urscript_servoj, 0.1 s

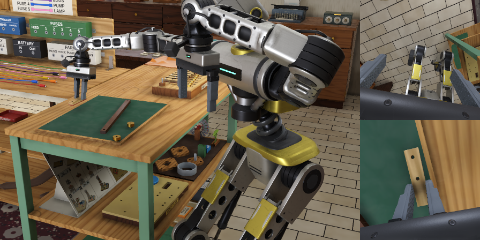R joints 79 91 -84 55 -76 82 -71, 322 -682 819, 16 11 -98, 56 -83 0, 21. L joints 125 46 -89 114 123 -103 72, 333 161 1040, 0 0 -100, 0 -100 0, 110. Torso joints 292. Base. Camera 916 1003 1371, -50 -79 -35, -84 54 1
servoj([1.3762, 1.5811, -1.4672, 0.9545, -1.3262, 1.4308, -1.2422]) # right
rq_move(207) # right
servoj([2.1750, 0.7946, -1.5474, 1.9836, 2.1525, -1.8019, 1.2634]) # left
rq_move(0) # left
set_torso([0.292])
set_base([0.000, 0.000, 0.0000])

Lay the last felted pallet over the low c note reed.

servoj([1.4355, 1.6378, -1.3694, 1.0681, -1.4088, 1.5556, -1.1586]) # right
rq_move(255) # right
set_base([0.000, 0.000, -0.0002])
